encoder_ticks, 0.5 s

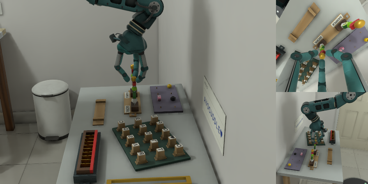R joints -11 46 29 -5 -113 -8, 516 77 126, 1 1 -100, 95 33 1, 25, tips 0 -21 152, 18 10 152, -18 11 152. Torso joints 822. Base. Camera 595 -1143 601, -5 92 -40, 100 4 -3
1922,2567,2374,1989,758,1952,25,0,-21,152,18,10,152,-18,11,152,822,0,0,2048

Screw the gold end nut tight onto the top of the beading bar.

1845,2415,2672,1646,849,1299,25,0,-21,152,17,10,152,-18,10,153,822,0,0,2048
